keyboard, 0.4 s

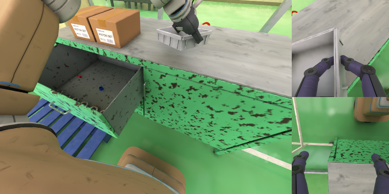R 545 15 -11, 0 100 0, -90 0 43, 126, tips 0 -74 146, 0 74 147. L 196 163 413, 66 64 39, 36 19 -91, 0, tips 0 5 146, 0 -10 146. Camera 280, 0 79 61, 100 0 0

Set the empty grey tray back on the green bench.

R> d1 L> d50 f39 w13 i1 e1 j1
